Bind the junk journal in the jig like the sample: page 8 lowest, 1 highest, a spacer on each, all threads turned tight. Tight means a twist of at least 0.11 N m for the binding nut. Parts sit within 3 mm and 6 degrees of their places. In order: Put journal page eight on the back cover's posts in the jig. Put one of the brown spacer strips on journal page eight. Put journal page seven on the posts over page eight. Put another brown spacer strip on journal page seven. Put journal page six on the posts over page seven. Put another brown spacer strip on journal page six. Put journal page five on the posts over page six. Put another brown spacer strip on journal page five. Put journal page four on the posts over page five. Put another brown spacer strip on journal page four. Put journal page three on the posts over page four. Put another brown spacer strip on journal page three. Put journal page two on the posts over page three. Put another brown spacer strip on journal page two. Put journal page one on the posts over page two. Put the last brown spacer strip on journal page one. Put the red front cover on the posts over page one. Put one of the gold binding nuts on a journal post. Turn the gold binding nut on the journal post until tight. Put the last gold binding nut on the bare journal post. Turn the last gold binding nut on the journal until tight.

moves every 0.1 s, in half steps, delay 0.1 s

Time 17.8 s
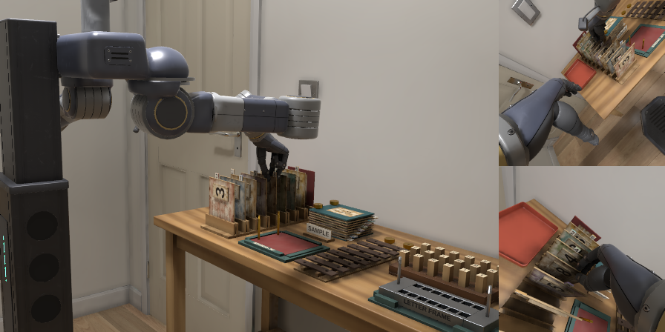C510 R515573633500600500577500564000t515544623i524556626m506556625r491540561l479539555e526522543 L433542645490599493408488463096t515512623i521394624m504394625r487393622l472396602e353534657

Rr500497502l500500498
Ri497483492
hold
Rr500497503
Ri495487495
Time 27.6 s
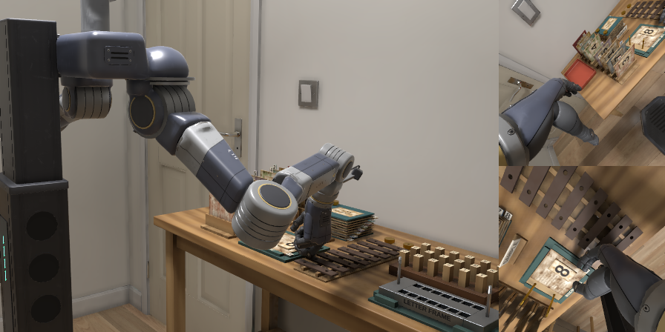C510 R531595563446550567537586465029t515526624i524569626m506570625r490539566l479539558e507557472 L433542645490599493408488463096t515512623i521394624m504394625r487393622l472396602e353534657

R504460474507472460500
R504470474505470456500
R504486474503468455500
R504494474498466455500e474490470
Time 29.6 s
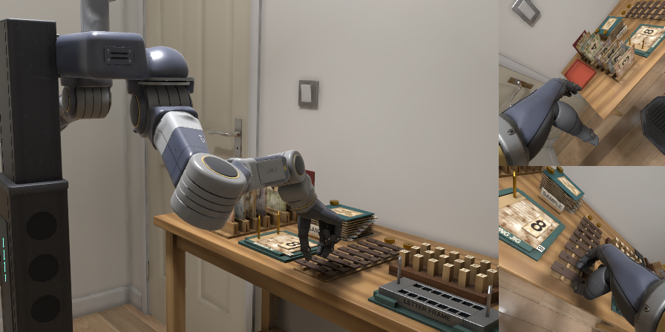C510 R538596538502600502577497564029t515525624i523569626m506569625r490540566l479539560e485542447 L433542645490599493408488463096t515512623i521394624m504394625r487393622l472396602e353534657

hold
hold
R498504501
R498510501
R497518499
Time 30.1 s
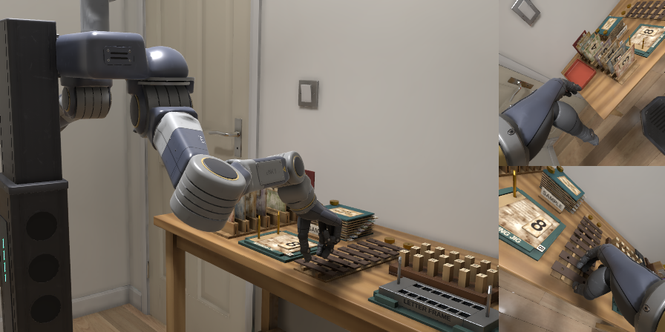C510 R538597538502600502577497564029t515525624i523569626m506569625r490540566l479539560e485542448 L433542645490599493408488463096t515512623i521394624m504394625r487393622l472396602e353534657

R497522499
R497520499
R497516499
R495512498
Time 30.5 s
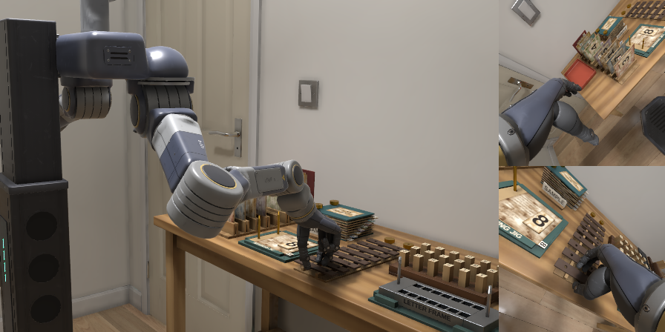C510 R538602538502600502577497564029t515525624i523569626m506569625r490540566l479539560e484546448 L433542645490599493408488463096t515512623i521394624m504394625r487393622l472396602e353534657

R493508494
R492504492
R493502494
hold
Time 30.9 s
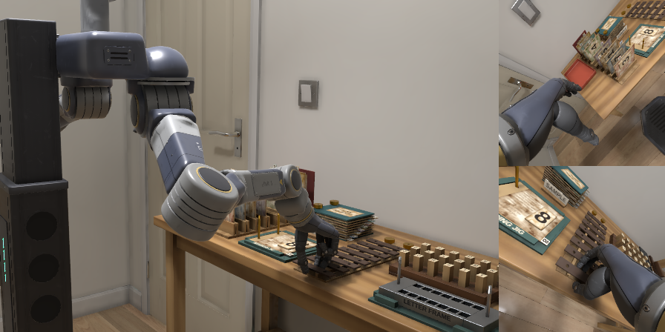C510 R536603537502600502577497564029t515525624i523569626m506569625r490540566l479539560e482546448 L433542645490599493408488463096t515512623i521394624m504394625r487393622l472396602e353534657

hold
R499500498
hold
Rt500503500i500495500m500496500
Rt500504500i500494500m500495500
Ri500494500m500495500
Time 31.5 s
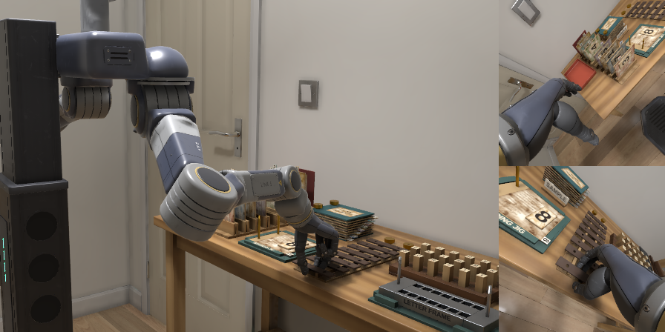C510 R536603537502600502577497564028t515525624i523568626m506568625r490540566l479539560e481546448 L433542645490599493408488463096t515512623i521394624m504394625r487393622l472396602e353534657

Rt500503501i500494500m500495500
Rt500503501i500494500m500495500
Rt500501500i500498500m500499500
Rt501506498i500497499m500498499r500500499l500500499
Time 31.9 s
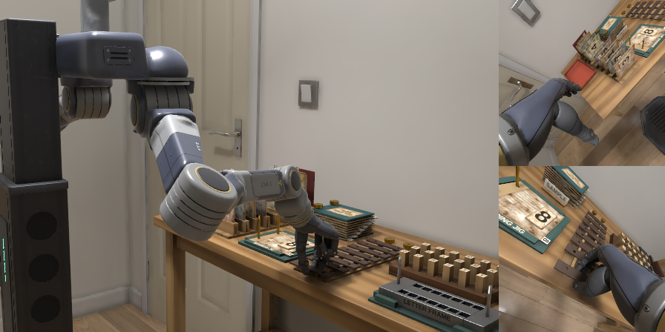C510 R536603537502600502577497564020t515527625i524561626m506562626r490540566l479539559e481546448 L433542645490599493408488463096t515512623i521394624m504394625r487393622l472396602e353534657

Rt501512497i499495498m500496498r500500497l500500497
R497498499t501514496i499494497m500495497l501500497
R497488499r500500497
R498470501t501514496i499492498m500493498r500500497l501501498
R496436506500496500500r500500497l500500498e525456492
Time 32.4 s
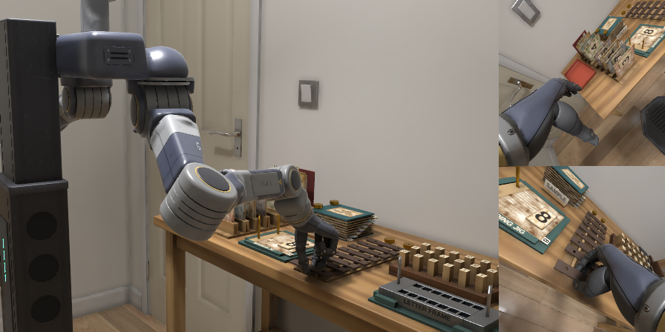C510 R536602536502600502577497564018t515529624i524561625m506562625r490540563l479539557e482546448 L433542645490599493408488463096t515512623i521394624m504394625r487393622l472396602e353534657

R493410514500488500500r500500497l500500498
R485410532500474500500t502514496r500500497l500500498
R477426553500458500500
R473456566500450500500m499493497r500501498l500501498
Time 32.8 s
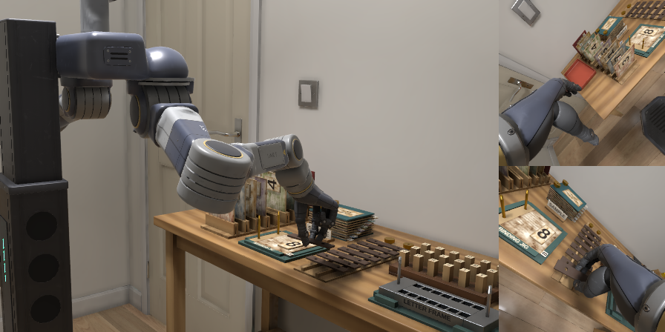C510 R535586540502600502570497572017t515529624i524561626m507562626r491540560l479540554e489534446 L433542644490599493408488463096t515512623i521394624m504394625r487393622l472396602e353534657

R472484568500446500500
R471496569500446500500
R471498569500446500500r499501499l500501499
R472500568503446501500
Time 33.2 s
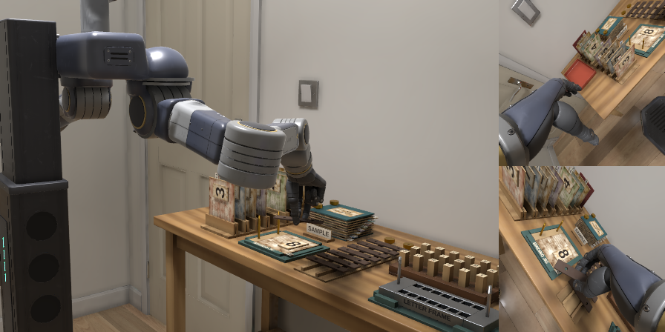C510 R529580556501600502536498593017t515529624i524561626m506562626r491541558l479540552e503528454 L433542645490599493408488463096t515512623i521394624m504394625r487393622l472396602e353534657

R472500568503446501500e558506560
R471500569500446500500r500501499
R471498569499446498500
R471498569502446499500
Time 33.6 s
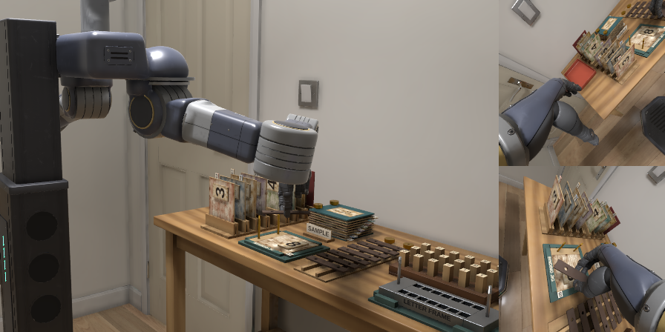C510 R522580573499600502490498599017t515529624i524561626m506562626r490542557l478541551e519530472 L433542645490599493408488463096t515512623i521394624m504394625r487393622l472396602e353534657

R472500568502446499500
R472502568500446500500e542508593
R473500566500448500500e535504598
R478502555502456499500e522506584
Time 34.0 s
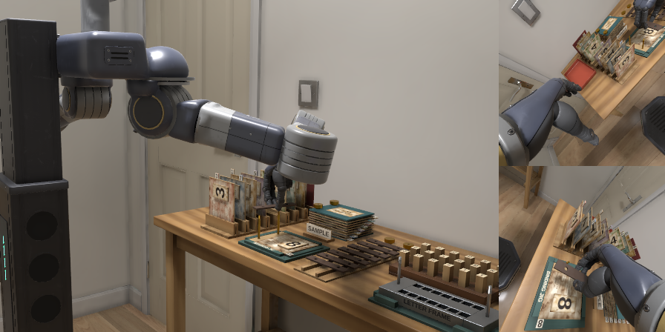C510 R517580587499600502455498589017t515529624i524561626m506562626r490542556l478541551e526532487 L433542645490599493408488463096t515512623i521394624m504394625r487393622l472396602e353534657

R482504540502468499500
R489506520502482499500
R495508504
R498508496
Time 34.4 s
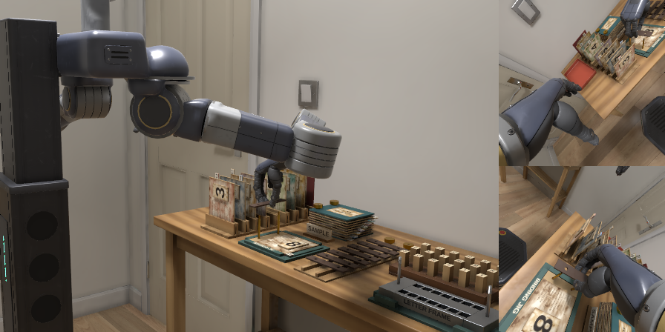C510 R513581597498600502433497575017t515529624i524561626m506562626r490542556l478541551e530534501 L433542645490599493408488463096t515512623i521394624m504394625r487393622l472396602e353534657

R500506496
R501504497
hold
hold
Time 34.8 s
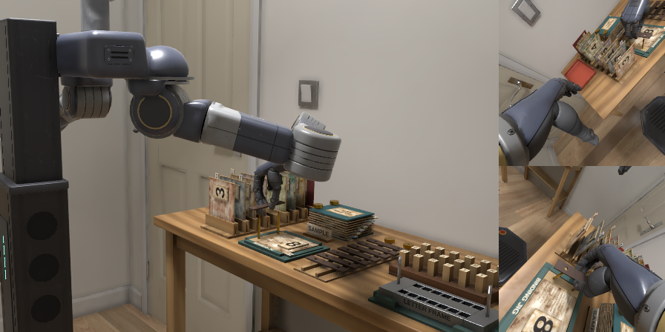C510 R513583596498600502433497575017t515529624i524561626m506562626r490542556l478541551e529535501 L433542645490599493408488463096t515512623i521394624m504394625r487393622l472396602e353534657

R499500498
hold
R499500498498500501500
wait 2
Ri498491497r500499502
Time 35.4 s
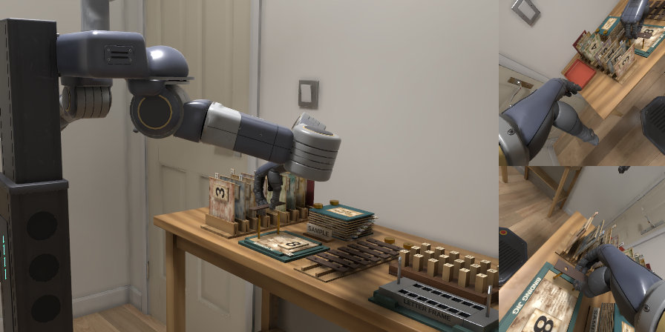C510 R513583596498600502434498575017t515529624i524561626m506562626r490542556l478541551e529535502 L433542645490599493408488463096t515512623i521394624m504394625r487393622l472396602e353534657

Ri499492497
Rr500499502
Ri499493498r500499502
hold
Rr500499502
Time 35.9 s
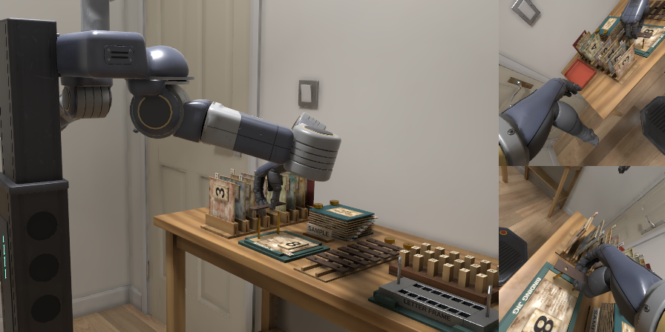C510 R513583596498600502434498575017t515529624i524561626m506562626r490540559l478541551e530535501 L433542645490599493408488463096t515512623i521394624m504394625r487393622l472396602e353534657

hold
hold
hold
R499500498496502495500
R500502500492504492500
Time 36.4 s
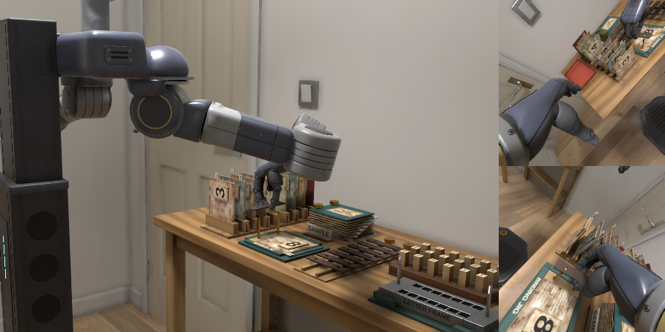C510 R513583596498600502434498575017t515529624i524561626m506562626r490539561l478541551e530535501 L433542645490599493408488463096t515512623i521394624m504394625r487393622l472396602e353534657

R500506500489506489500
R500508500488508488500
R500508500491506489500
R499508498492504492500
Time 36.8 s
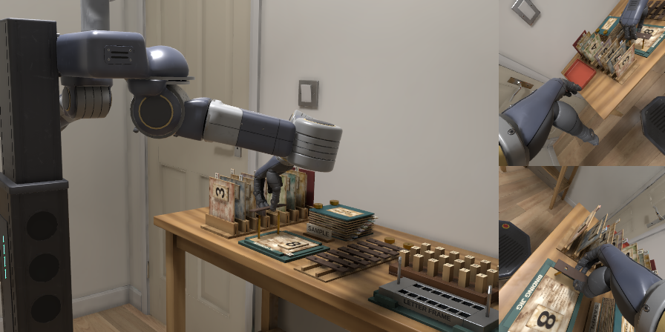C510 R514585596507600493438510578017t515529624i524561626m506562626r490539561l478541551e531530505 L433542645490599493408488463096t515512623i521394624m504394625r487393622l472396602e353534657

R499508498496502495500e504486514
R499508498e502490506
R499510498499500498500e500504504
R499508498e499508503
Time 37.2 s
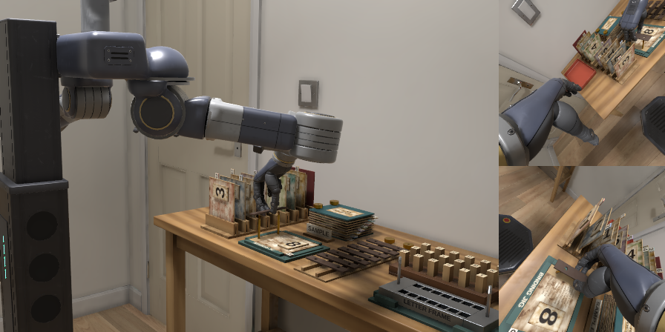C510 R514587596510599490439514578017t515529624i524561626m506562626r490539561l478541551e531528506 L433542645490599493408488463096t515512623i521394624m504394625r487393622l472396602e353534657

R497508499e499506503
R499508498
R499508498
R499508498
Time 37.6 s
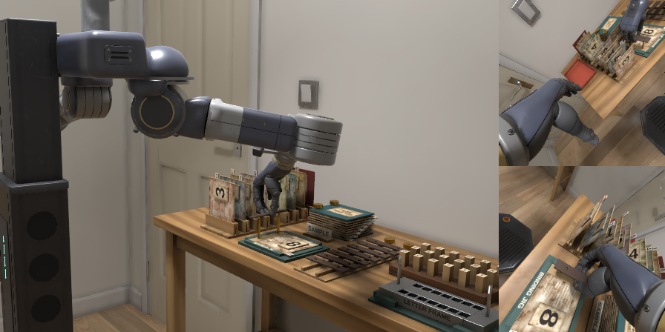C510 R514589596510599489439515578017t515529624i524561626m506562626r490539561l478541551e531529507 L433542645490599493408488463096t515512623i521394624m504394625r487393622l472396602e353534657

R497508499
R497510499501500502500
R498512496503500503500
R500514496507500506500
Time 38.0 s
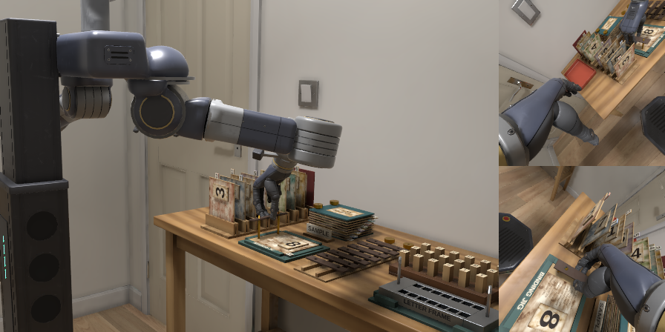C510 R514591597510599490439514578017t515529624i524561626m506562626r490539561l478541551e531531507 L433542645490599493408488463096t515512623i521394624m504394625r487393622l472396602e353534657

R502520495512500508500
R504524494514500512500
R502520495510500509500
R501512497507500506500
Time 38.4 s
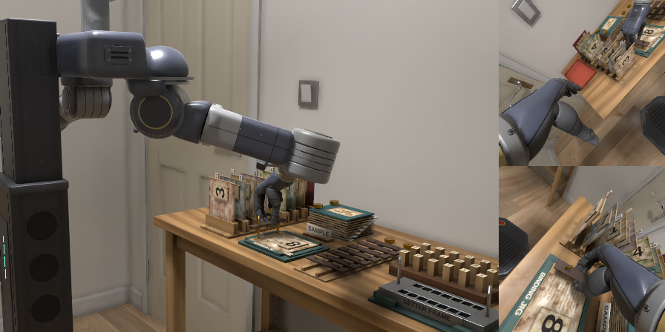C510 R514596596502600498438503579017t515529624i524561626m506562626r490539561l478541551e528539502 L433542645490599493408488463096t515512623i521394624m504394625r487393622l472396602e353534657

hold
hold
hold
Rt501507498i499496499m500497499r500499500
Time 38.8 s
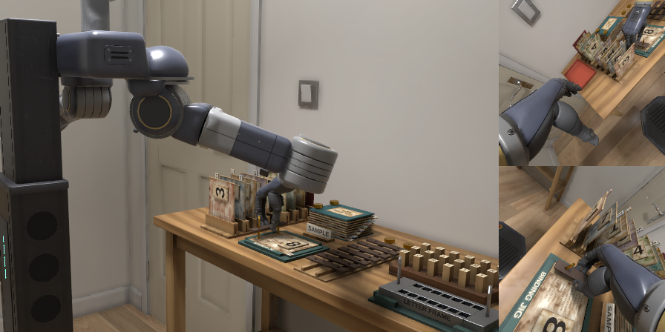C510 R514597596501600500438500579018t515528624i524561626m506562626r490539561l478541551e528540501 L433542645490599493408488463096t515512623i521394624m504394625r487393622l472396602e353534657

Rt500499500i500499500m500499500r500500501
Rt500499500i500502500m500502500r500501500
Rt500498500i500503500m500503500
Rt500497500i500504500m500504500
Rt500493500i500510500m500508500r500500501l500499501
Rt500496500r500500502l500499504
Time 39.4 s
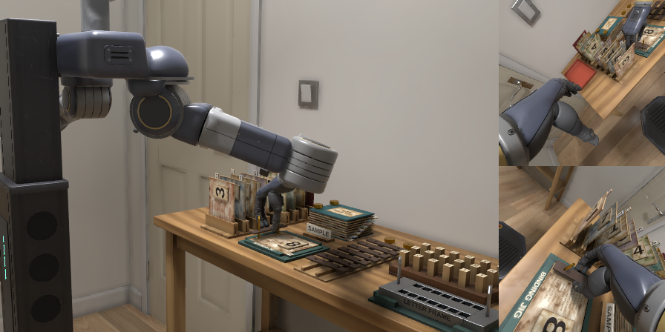C510 R514597596501600500438501579024t515526625i524564626m506565626r490540561l478541551e528540501 L433542645490599493408488463096t515512623i521394624m504394625r487393622l472396602e353534657

Ri500505500l500499503
Ri499501500r500500502l501499505
Ri499500499r500500502l501499504
Rr500500502l501499504
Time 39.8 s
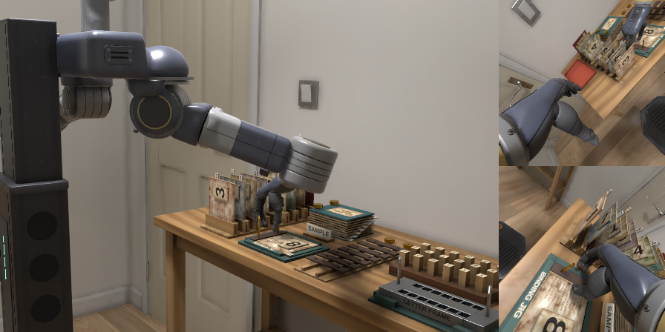C510 R514597596501600500438501579035t515522624i524572626m506572626r490540563l478540555e528540501 L433542645490599493408488463096t515512623i521394624m504394625r487393622l472396602e353534657

Rr500500502l500500502
hold
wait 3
R499492498
R499482498e504488500
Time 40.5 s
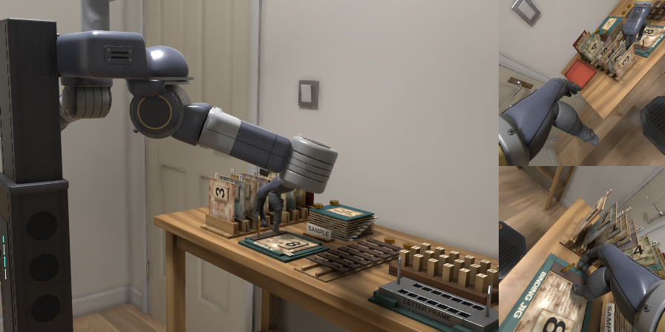C510 R514597596501600500438501579035t515522624i523572625m506572626r490540565l479539559e528540501 L433542645490599493408488463096t515512623i521394624m504394625r487393622l472396602e353534657

R499458498e509472501
R499424498e512456497
R496398500500504500500e512448497
R493386503500512500500e511442500
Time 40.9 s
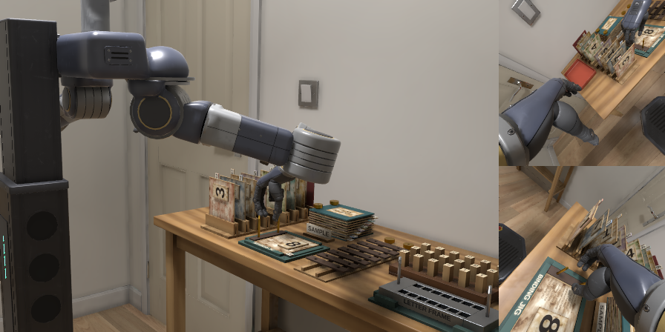C510 R514587596501600500438500579035t515522624i523572625m506572626r490540565l479539559e530534501 L433542645490599493408488463096t515512623i521394624m504394625r487393622l472396602e353534657

R485396511500522500500e509440501
R475420519500536500500e506444504
R472450525500548500500e505444507
R470478528500552500500e503442512
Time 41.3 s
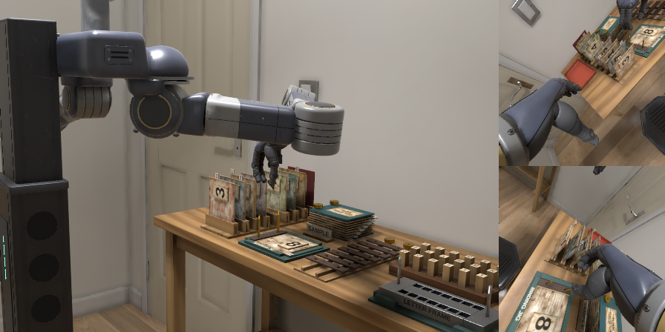C510 R511566599501600500453501588035t515522624i523572625m506572626r490540565l479539559e531521501 L433542645490599493408488463096t515512623i521394624m504394625r487393622l472396602e353534657

R469494528501554502500
R469498528501554502500
R468500527500554500500
R468500527502554499500
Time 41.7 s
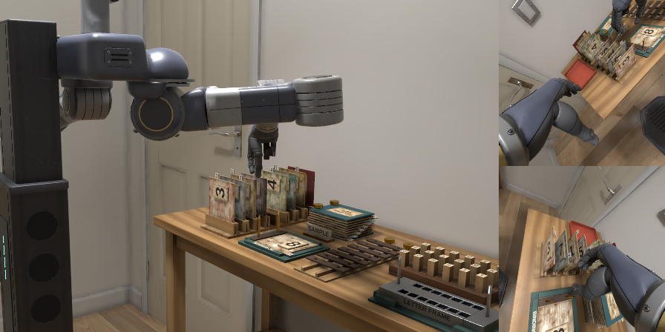C510 R505563605501600499491501600035t515522624i523572625m506572626r490540565l479539559e532509505 L433542645490599493408488463096t515512623i521394624m504394625r487393622l472396602e353534658

R466498527503554501500
R468498527501554502500
R469498528501554502500e486476586
R469498528503554501500e480478591
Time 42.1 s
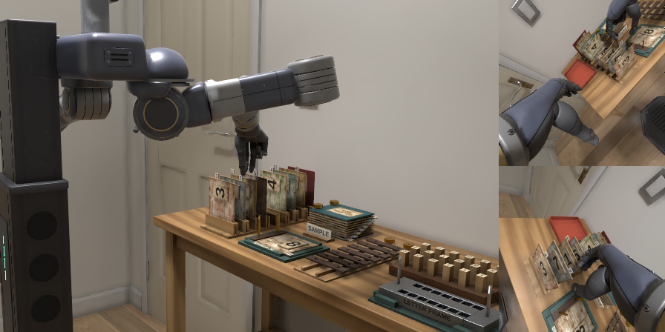C510 R498563612500600499531501595035t515522624i523572625m506572626r490540565l479539559e530501520 L433542645490599493408488463096t515512623i521394624m504394625r487393622l472396602e353534658

R470498528502554499500e474486593
R470498526500552500500e467492592
R474498520500544500500
R481498512500530500500
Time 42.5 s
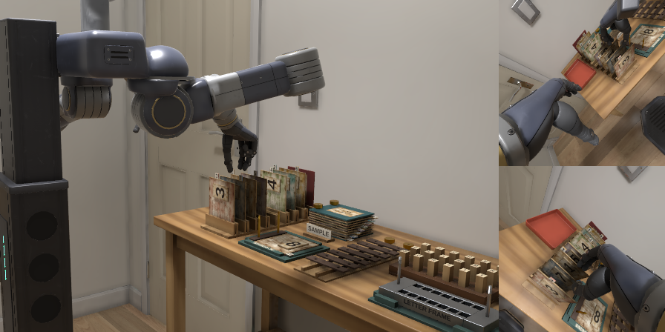C510 R491563619500600500566500575035t515522624i523572625m506572626r490540565l479539559e525497540 L433542645490599493408488463096t515512623i521394624m504394625r487393622l472396602e353534657

R492496506500518500500
R497498499
hold
hold
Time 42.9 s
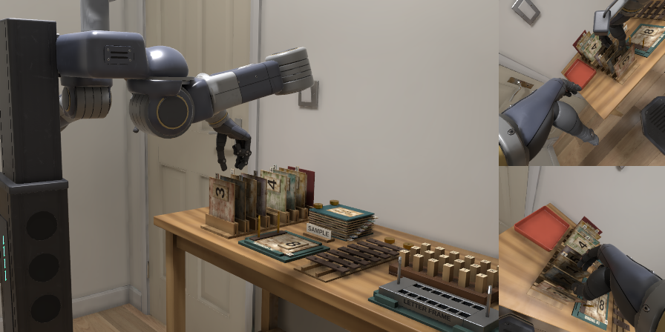C510 R488562621500600500577500564035t515522624i523572625m506572626r490540565l479539559e521497547 L433542645490599493408488463096t515512623i521394624m504394625r487393622l472396602e353534657

hold
R499508498t500505500i500497500m500495499
R499518498t500510500i500489500m500494499
R499536498t500505500m500494500
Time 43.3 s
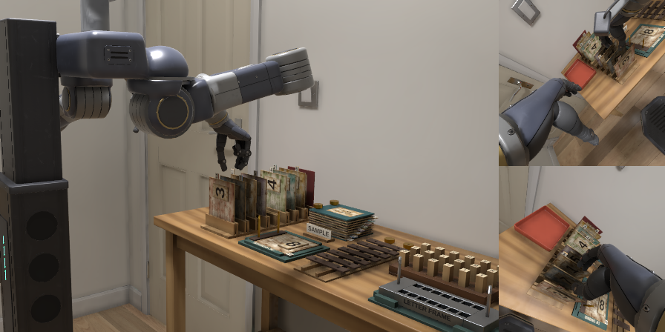C510 R488563621500600500577500564033t515523625i523572625m506570626r490540565l479539559e521498547 L433542645490599493408488463096t515512623i521394624m504394625r487393622l472396602e353534657

R500550496t500505500i500495500m500495500e501522508
R498542496t500503500i500498500m500495500e502520506
R499524498t500504499i500498500m500499500e502512504
R499510498t500502500i500499500m500499500
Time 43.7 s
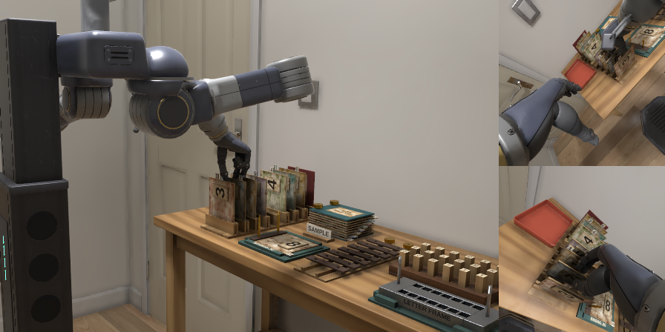C510 R489572621500600500577500564017t515531625i523562625m506563625r490540565l479539559e522502549 L433542645490599493408488463096t515512623i521394624m504394625r487393622l472396602e353534657

R499502498t500504499i500498499m500498499
Rt500499500i501500500m500499500
Rt500499500i500501500
hold
hold
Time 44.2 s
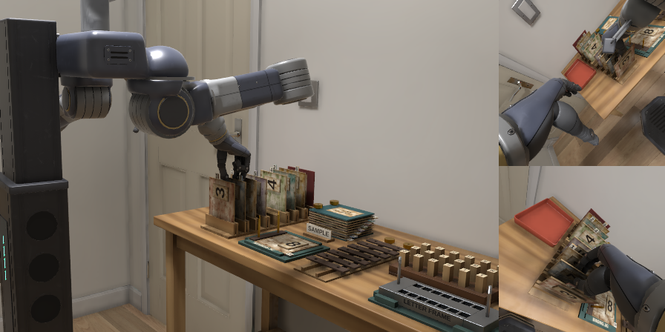C510 R488574621500600500577500564014t515533624i524561625m506562625r490540565l479539559e522503549 L433542645490599493408488463096t515512623i521394624m504394625r487393622l472396602e353534657

R500498496
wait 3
Rt500504500i500496500m500495500
hold
Rt500504500i500496500m500495500
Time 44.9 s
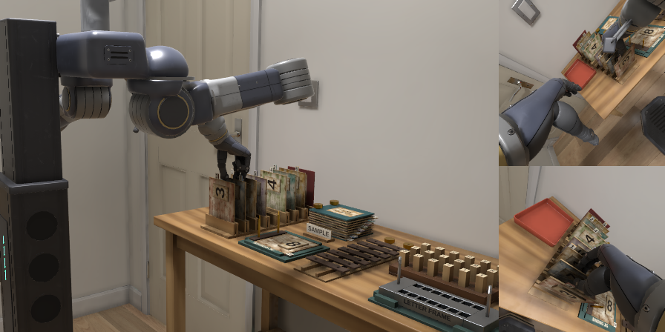C510 R489574621500600500577500564010t515534624i523560625m506559625r490540565l479539559e522503549 L433542645490599493408488463096t515512623i521394624m504394625r487393622l472396602e353534657

Rt500504500i500496500m500495500
Ri500496500m500495500
Rt500499500i500495500m500500499
Rt500506498i500498499m499496498
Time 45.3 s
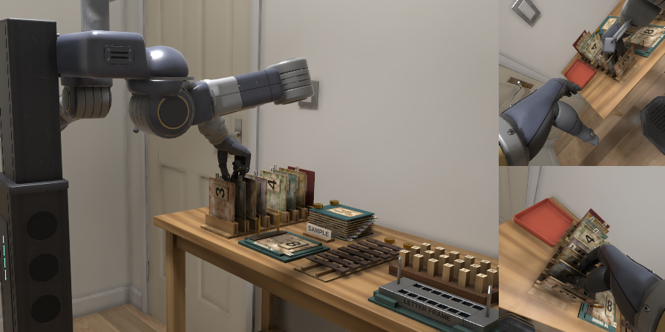C510 R489574621500600500577500564004t515537625i524556625m507555626r490540565l479539559e522503549 L433542645490599493408488463096t515512623i521394624m504394625r487393622l472396602e353534657

Rt501518493i498493496m499491495r500501498l500500498
Rt503528487i497488494m499486493r500500497
Rt504529486i497486494m499485492l501500497
Rr500500497
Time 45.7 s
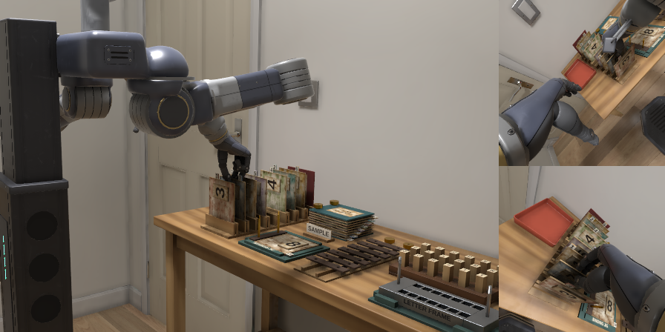C510 R489574621500600500577500564000t515540623i523555625m507555625r491540563l479539557e522503549 L433542645490599493408488463096t515512623i521394624m504394625r487393622l472396602e353534657

Rt503527487m497485492r500500497l501501498
Rl500500498
Rm496485492r499500497l500500498
hold
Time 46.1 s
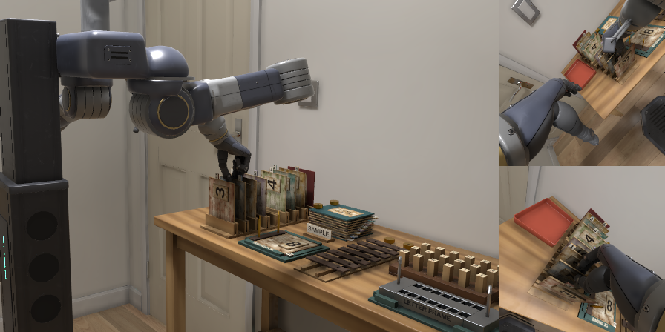C510 R489574621500600500577500564000t516540623i524555625m509554625r491540560l479540554e522503549 L433542645490599493408488463096t515512623i521394624m504394625r487393622l472396602e353534657

Rr500497502l500501498
Rr500498503
Rr500498503
Rr500498503
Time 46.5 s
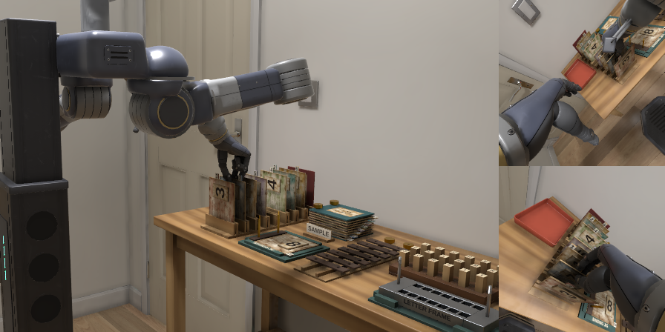C510 R489574621500600500577500564000t515540623i524555625m506555625r490537562l479540552e522503549 L433542645490599493408488463096t515512623i521394624m504394625r487393622l472396602e353534657

hold
Rr500498503
hold
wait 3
R501494497
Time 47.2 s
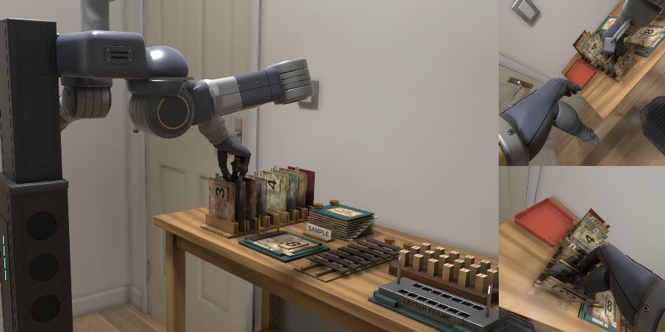C510 R489574621500600500577500564000t515540623i524555625m506555625r490535565l479541552e522503549 L433542645490599493408488463096t515512623i521394624m504394625r487393622l472396602e353534657

R501486497
R501464497
R500442496e499470487
R501428493e499464483
